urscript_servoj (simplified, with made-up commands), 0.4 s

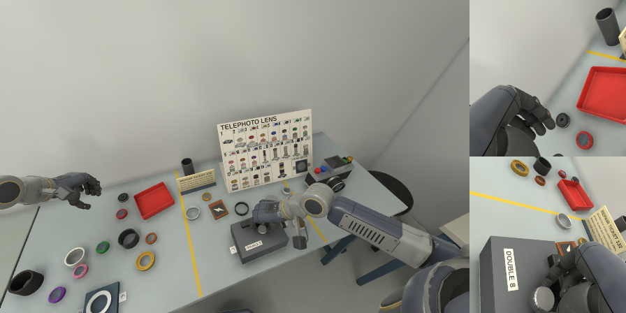R joints 72 59 -109 111 71 -51 -27, 373 -129 91, 0 0 -100, 40 92 0, 12, tips 10 28 124, 19 65 125, 7 45 69, -10 42 62, -22 41 56. L joints 86 74 -88 97 75 -56 0, 482 398 192, 1 0 -100, -99 17 -1, 31, tips 15 -24 124, 21 -69 125, 4 -70 125, -12 -70 122, -28 -72 110. Torso joints 688. Base. Camera 114 -8 702, 70 -8 -71, -11 -99 0
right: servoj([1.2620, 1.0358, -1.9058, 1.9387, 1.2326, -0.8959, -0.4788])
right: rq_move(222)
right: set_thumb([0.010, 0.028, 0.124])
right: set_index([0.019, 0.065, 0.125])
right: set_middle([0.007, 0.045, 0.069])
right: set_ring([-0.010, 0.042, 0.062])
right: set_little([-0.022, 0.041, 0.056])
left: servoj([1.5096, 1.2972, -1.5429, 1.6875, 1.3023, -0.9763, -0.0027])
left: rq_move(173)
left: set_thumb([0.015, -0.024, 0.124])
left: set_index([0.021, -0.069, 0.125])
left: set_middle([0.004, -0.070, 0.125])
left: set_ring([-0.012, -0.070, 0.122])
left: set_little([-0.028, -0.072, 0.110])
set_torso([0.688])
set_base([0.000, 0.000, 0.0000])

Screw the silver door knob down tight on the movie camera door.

right: servoj([1.2633, 1.0354, -1.9068, 1.9397, 1.2310, -0.8957, -0.4771])
right: rq_move(205)
right: set_thumb([0.015, 0.023, 0.125])
right: set_index([0.015, 0.071, 0.125])
right: set_middle([0.007, 0.045, 0.068])
right: set_little([-0.021, 0.041, 0.055])
left: set_thumb([0.015, -0.023, 0.125])
left: set_index([0.021, -0.070, 0.125])
left: set_middle([0.004, -0.071, 0.125])
set_base([0.000, 0.000, 0.0003])
